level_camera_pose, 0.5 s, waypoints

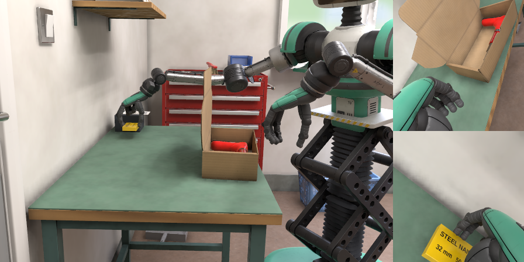R -259 314 1483, -4 100 1, -100 -4 0, 50, tips 15 14 124, 23 79 125, 6 79 125, -10 42 56, -22 42 51. L 225 217 871, 1 100 -1, 75 -1 -66, 40, tips 15 -19 124, 21 -74 125, 5 -74 125, -12 -75 122, -28 -77 109. Base. Camera 1152, 0 22 97, 100 -2 0
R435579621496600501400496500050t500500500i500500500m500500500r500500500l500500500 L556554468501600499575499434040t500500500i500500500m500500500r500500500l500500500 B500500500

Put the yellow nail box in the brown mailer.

R455565621496600501403496478035t501518497i499490499m500490498l501500500 Lt500501499i500501500m500501500r500501500
